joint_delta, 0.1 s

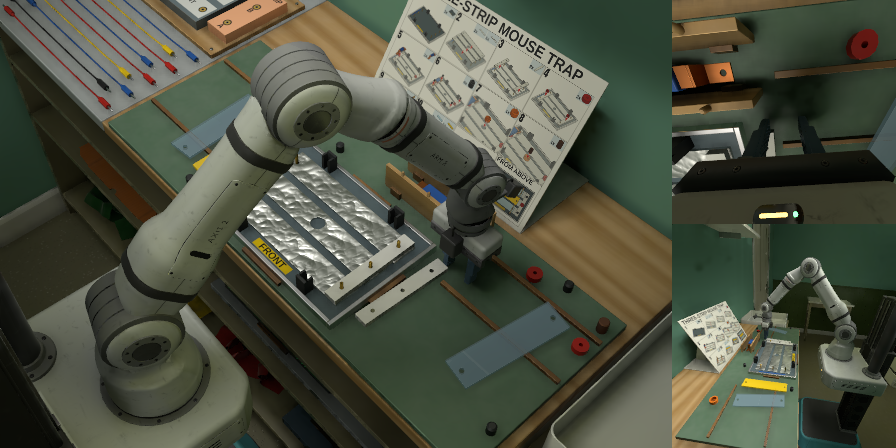R joints 16 34 106 0 40 -18, 562 -143 32, 0 0 -100, 3 -100 0, 38. Torso joints 486. Base. Camera -121 -663 1181, 39 49 -78, 77 -63 -1

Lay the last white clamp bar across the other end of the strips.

R498479510500511507496 B500500500
